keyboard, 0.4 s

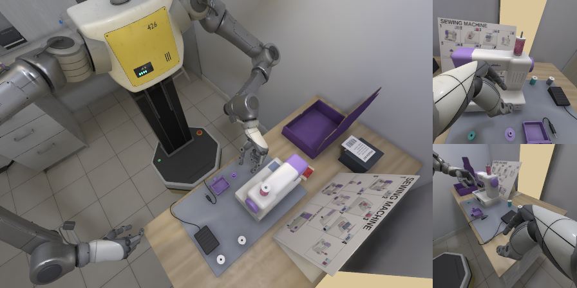R -340 736 100, 16 80 57, 96 1 -27, 17, tips 15 27 134, 16 74 135, 6 47 80, -11 43 71. L 64 735 326, -39 77 -50, -79 0 62, 22, tips 14 -24 134, 16 -77 136, 7 -47 80, -11 -44 71. Base. Camera 901, -7 86 50, 100 8 0

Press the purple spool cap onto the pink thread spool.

L> a19 f79 w31 i2 e4 l2
